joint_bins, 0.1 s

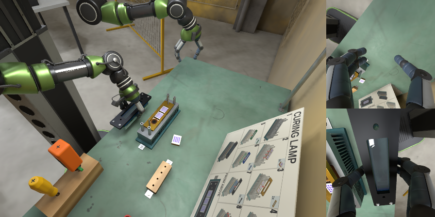R joints -53 -12 91 -40 -71 -95, 314 -17 56, -2 0 -100, -94 35 2, 50, tips 0 -34 145, 12 33 147, -12 33 147. L joints 3 -2 103 -13 -65 -159, 513 263 190, -2 -1 -100, 93 37 -2, 63, tips 0 41 145, 12 -39 146, -12 -39 146. Torso joints 839. Base. Camera 542 -471 622, -13 66 -74, 98 20 1

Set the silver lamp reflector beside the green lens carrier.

128 129 122 127 131 131 71 128 128 128 128 128 128 128 128 128 128 128 128 128 128 128 127 128 128 128 128 128 128 128 128 128 128 128 128 128
